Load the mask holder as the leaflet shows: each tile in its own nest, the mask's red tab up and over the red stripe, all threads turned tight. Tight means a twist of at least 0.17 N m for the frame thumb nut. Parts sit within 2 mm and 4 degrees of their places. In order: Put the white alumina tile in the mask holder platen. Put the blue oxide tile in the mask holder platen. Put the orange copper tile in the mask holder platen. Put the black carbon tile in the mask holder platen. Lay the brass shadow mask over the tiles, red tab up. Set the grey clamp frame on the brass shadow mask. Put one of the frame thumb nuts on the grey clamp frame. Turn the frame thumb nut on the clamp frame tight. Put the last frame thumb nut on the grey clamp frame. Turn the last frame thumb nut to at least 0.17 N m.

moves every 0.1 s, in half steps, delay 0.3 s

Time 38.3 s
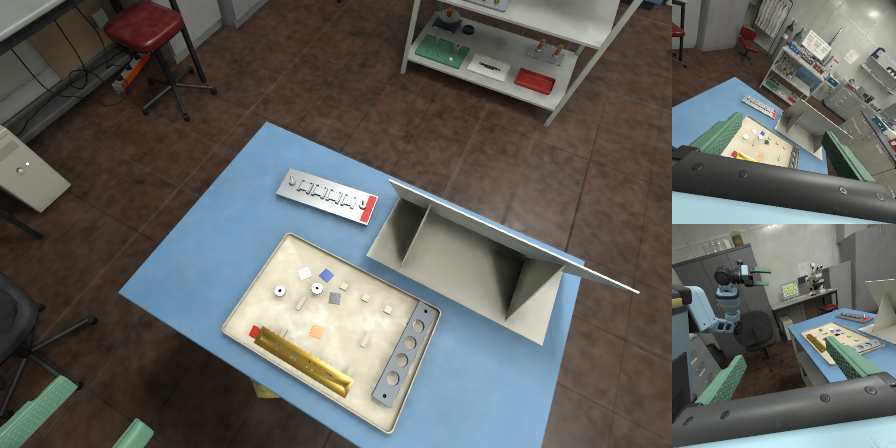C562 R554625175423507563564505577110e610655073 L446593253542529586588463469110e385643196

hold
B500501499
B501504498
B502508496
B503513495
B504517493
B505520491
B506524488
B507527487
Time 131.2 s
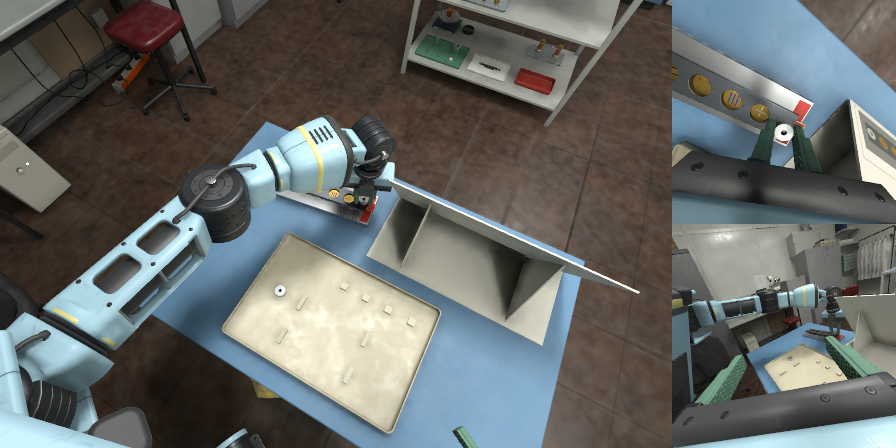C562 R525625238448507585585505552110e545656123 L517684364498600501594502467024e453619322

L500500502500610500500
L500500502500612500500
L500500502500602500510
L500500502500564500509
L502500500500524500500
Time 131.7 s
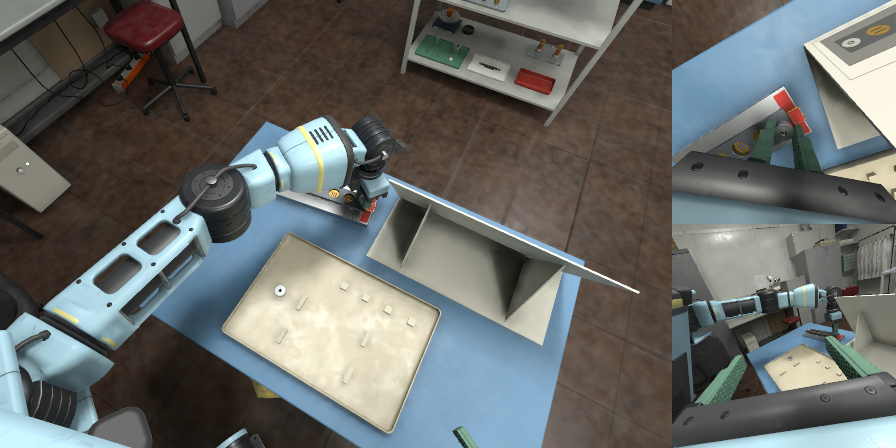C562 R525625238448507585585505552110e545656123 L517684364498600501519502402024e453619322

L502500498
L500500498500492500500
L498500500500454500500
L500500500500412500500
L500500500500394500500
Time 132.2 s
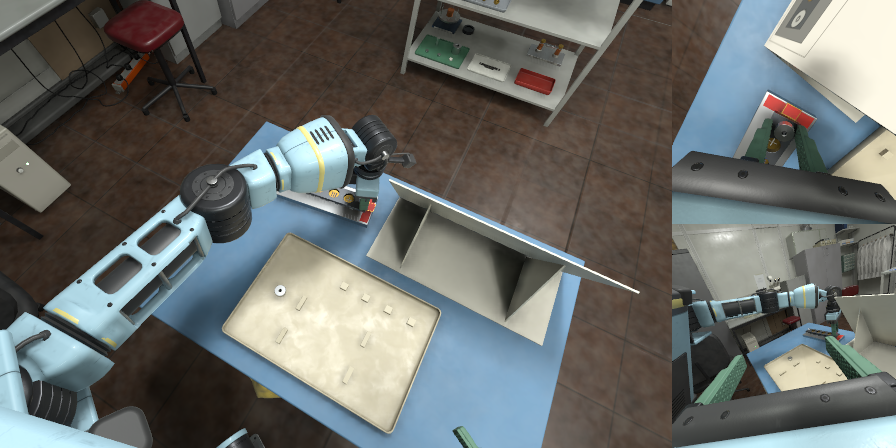C562 R525625238448507585585505552110e545656123 L517684364498600502493501400033e453619322

L500500500500392500500
L500500500500390500500
L500500500500390500500
L500500500500390500500
L500500500500390500500
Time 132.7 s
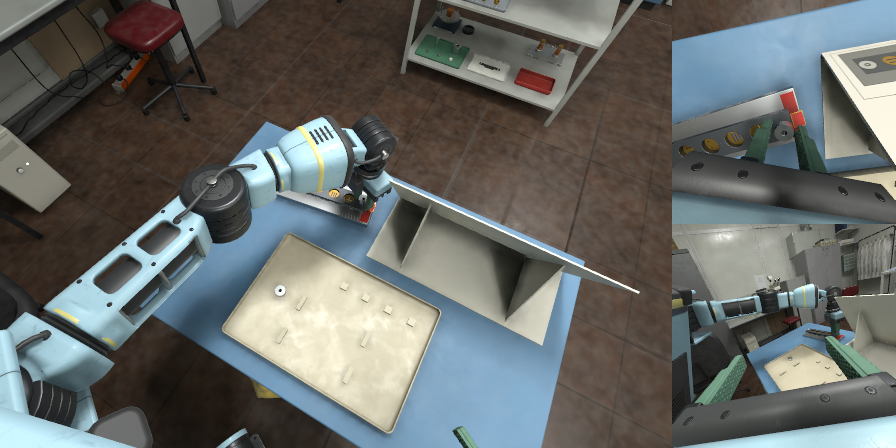C562 R525625238448507585585505552110e545656123 L517684364498600501576502435033e453619322

L500500500500390500500
L500500500500390500500
L500500500500390502500
L500500500500388502500
L500500500500390500500
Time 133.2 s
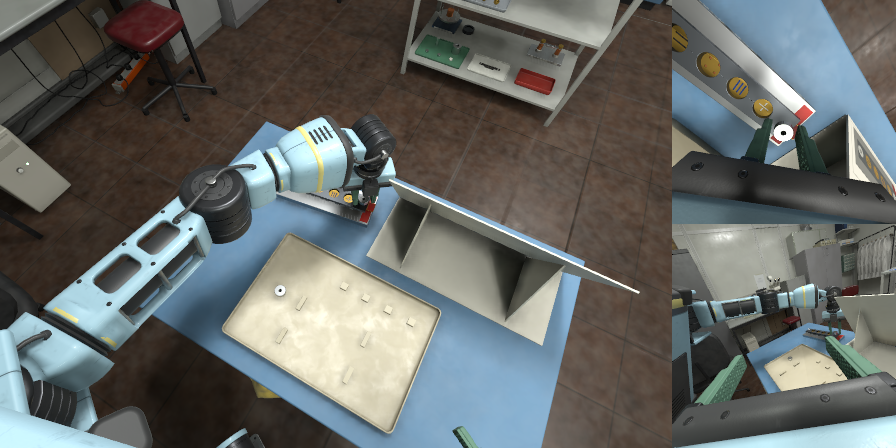C562 R525625238448507585585505552110e545656123 L517684364499600501595501532033e453619322

L500502500500392500500
L500500500500390500500
L500500498500398500500
L498500500500436500500e498494504
L500500500500478500500
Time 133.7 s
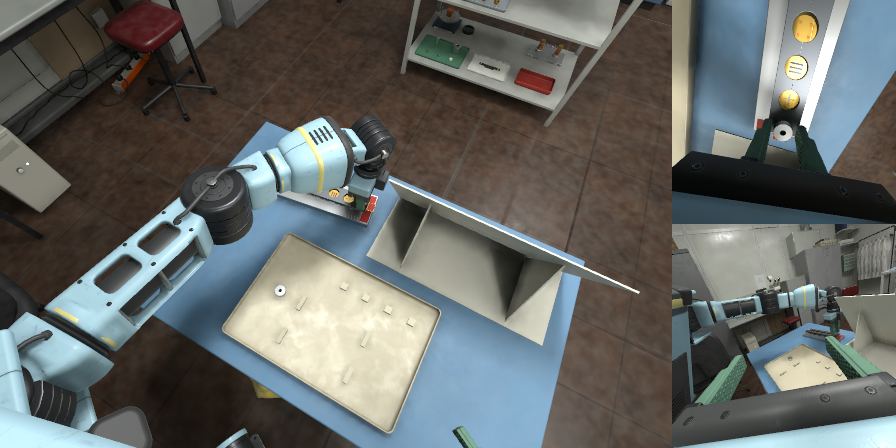C562 R525625238448507585585505552110e545656123 L517684364499600501520499598033e453620322

hold
L500500500
L500500500500500500467
hold
hold
hold
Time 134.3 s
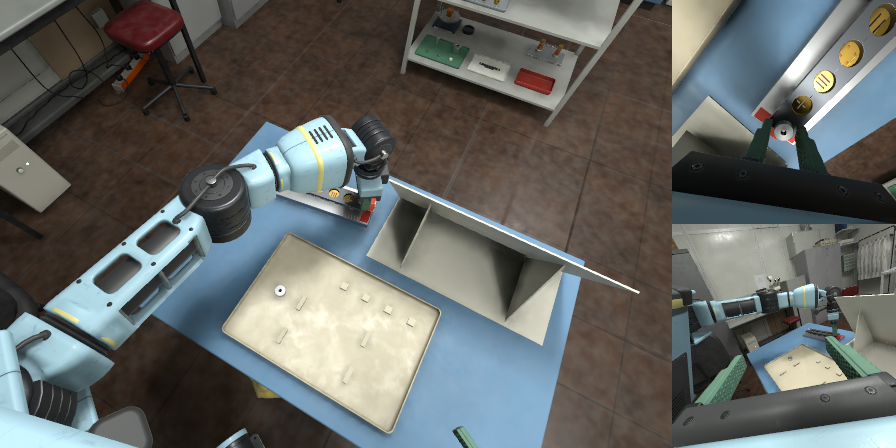C562 R525625238448507585585505552110e545656123 L517684364499600501491499600033e453619322

L500500502500508500500
L500500502500546500500
L500500502500588500500
L500500502500608500500
L500500502500610500500
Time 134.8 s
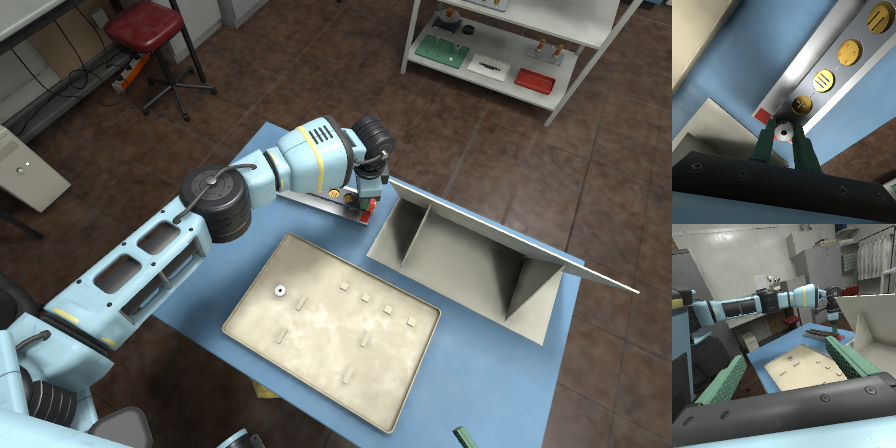C562 R525625238448507585585505552110e545656123 L517684364499600501506499600024e453619322

L500500502500610500500
L500500502500610500500
L500500502500612500500
L500500502500612500500
L500500502500612500500
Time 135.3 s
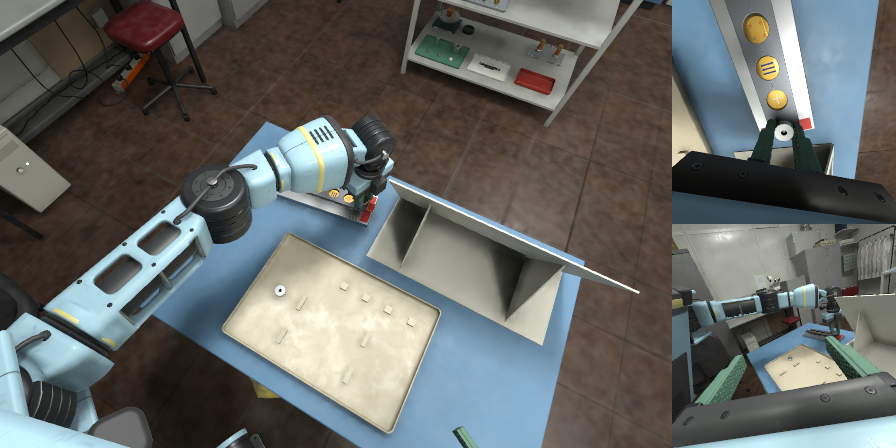C562 R525625238448507585585505552110e545656123 L517684364498600501588501548024e453619322

L500500502500610498500
L500500502500610498500
L500500502500612500500
L500500502500612500500
L500500502500610500500
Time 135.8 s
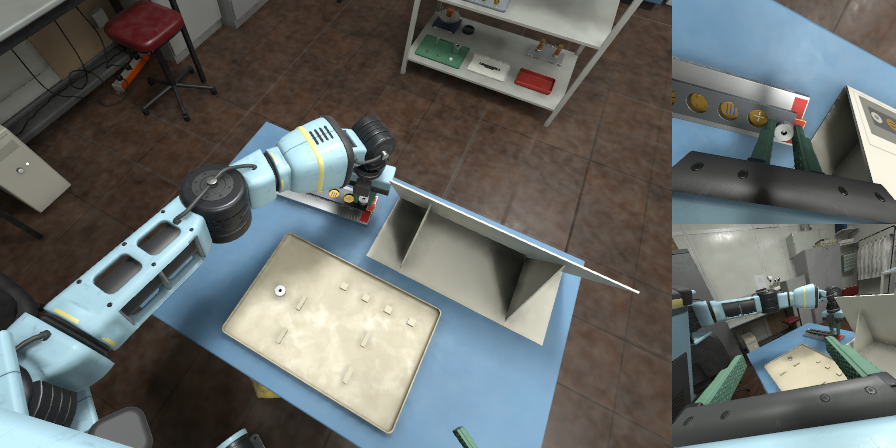C562 R525625238448507585585505552110e545656123 L517684364498600501586502449024e453619322

L500500502500610500500
L500500502500604498510
L500500502500564498509
L500500500500524500500
hold
